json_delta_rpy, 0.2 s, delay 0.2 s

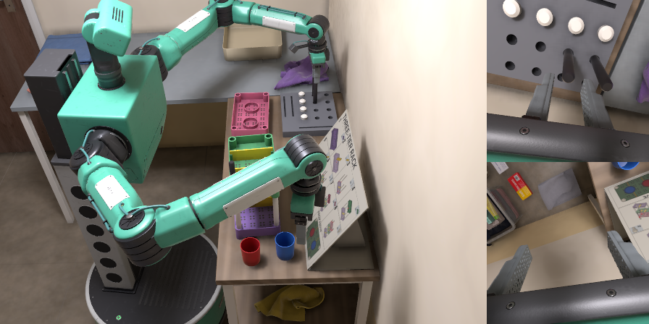R 636 -395 339, -1 0 -100, 6 100 -1, 88. L 628 505 148, 0 0 -100, -20 98 0, 32. Base. Camera 677 -1195 1269, -15 72 -67, 99 15 -7

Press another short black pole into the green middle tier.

{"left": {"position": {"x": 0.5, "y": -0.3, "z": -18.1}}}
